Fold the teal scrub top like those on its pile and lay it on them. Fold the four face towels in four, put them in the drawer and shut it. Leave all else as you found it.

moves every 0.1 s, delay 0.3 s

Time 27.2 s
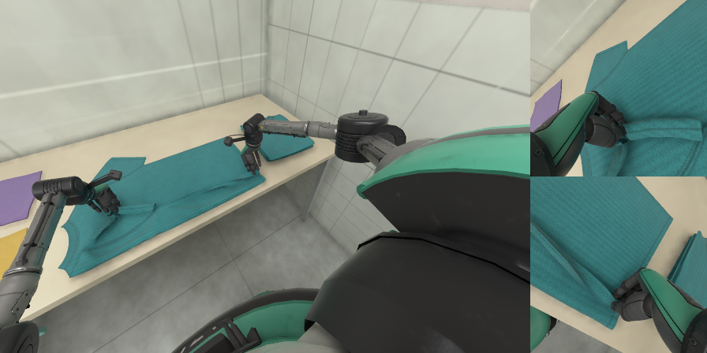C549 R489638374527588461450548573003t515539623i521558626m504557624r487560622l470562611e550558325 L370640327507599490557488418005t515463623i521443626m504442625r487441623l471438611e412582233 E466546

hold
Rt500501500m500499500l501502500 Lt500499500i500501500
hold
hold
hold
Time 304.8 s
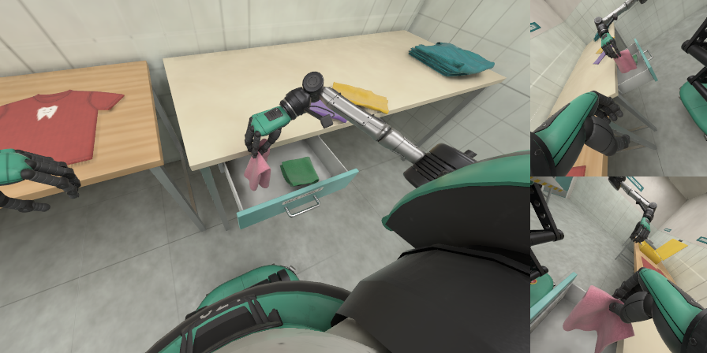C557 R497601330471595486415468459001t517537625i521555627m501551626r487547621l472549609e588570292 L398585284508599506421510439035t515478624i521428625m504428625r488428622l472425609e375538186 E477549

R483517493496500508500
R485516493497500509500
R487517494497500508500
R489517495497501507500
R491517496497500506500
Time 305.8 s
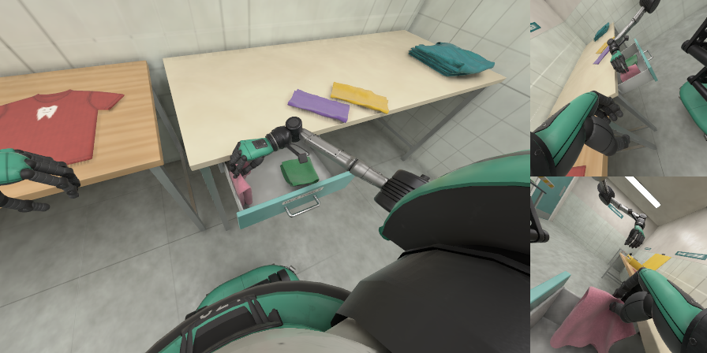C557 R484620325449583475426444464000t517538624i521556627m501551627r487547621l472549609e578583287 L398584284508599506421510439035t515478624i521428625m504428625r488428622l472425609e375538186 E477549

R523501510501500497500
R523502510501500497500
R521504509502500496500e509491503
R520507508502500495500
R519509508502500495500
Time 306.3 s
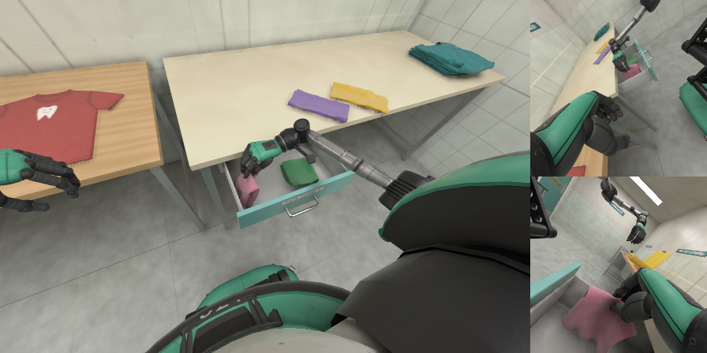C557 R495622329452585477424447463000t517538625i521556627m501551627r487547621l472549609e582581287 L398584284508599506421510439035t515478624i521428625m504428625r488428622l472425609e375538186 E477549

R517511507503500495500
R517512507503500495500
R516512507502500495500
R514512506502499494500
R513513505503499494500
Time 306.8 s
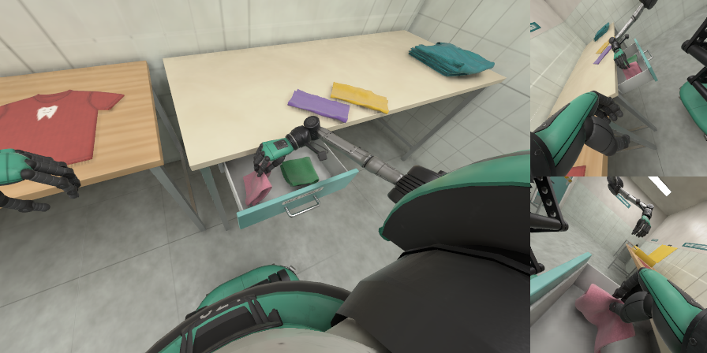C557 R505628334460590481419456461001t517538625i521556627m501551627r487547621l472549609e585578287 L398585284508599506421510439035t515478624i521428625m504428625r488428622l472425609e375538186 E477549

R512512505503500495500
R511512505503500495500
R510511504503500494500
R510510504503500494500
R509510504503500494500
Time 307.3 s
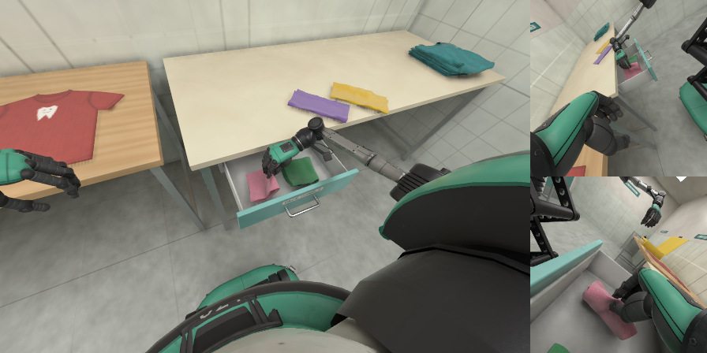C557 R513635337469594485416466459001t518538625i521555627m501551626r487547621l472549609e585577288 L398584284508599506421510439035t515478624i521428625m504428625r488428622l472425609e375538186 E477549

R509509503503500494500
R508508503503500495500
R505504502502500497500
hold
hold
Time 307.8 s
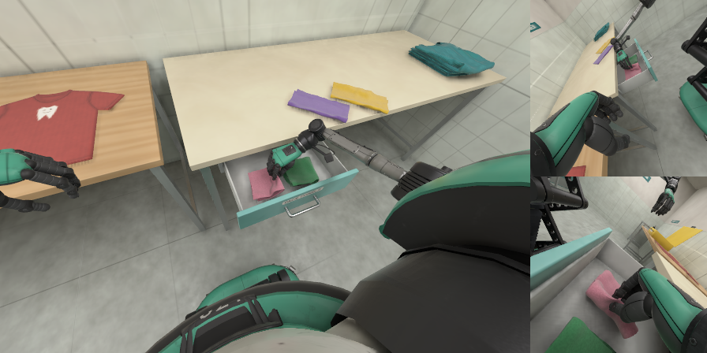C557 R517640339478597489413476458001t517537625i521555627m501551626r487547621l472549609e586576288 L398585284508599506421510439035t515478624i521428625m504428625r488428622l472425609e375538186 E477549

hold
Rt502532485i499479491m503492495r500503501l499503501
Rt499511495i500497497m502505498r499512502l497513502
Rt498486500i501515500m502523500r497531502l498525501
Rt498476500i502522499m501522500r499528500l501525500
Rt498474500i501521498m502516499r501518499l502516499
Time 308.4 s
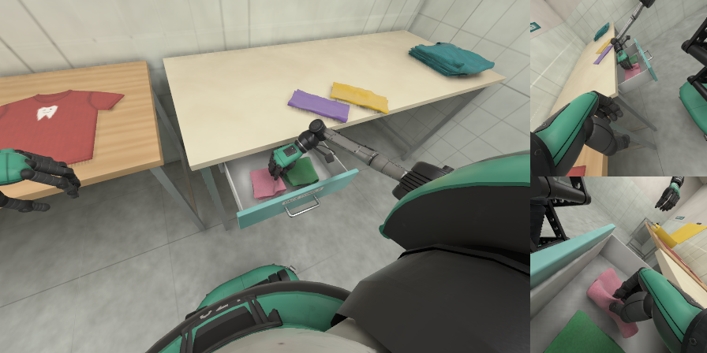C557 R518641339480598491412478457005t517538624i520559627m502556626r487555623l470558611e586576289 L398584284508599506421510439035t515478624i521428625m504428625r488428622l472425609e375538186 E477549

Rt499486499i500512498m501510499r502506498l502509499
Rt500496500i500503500l501505499
Rt500501500
Ri500499500
hold
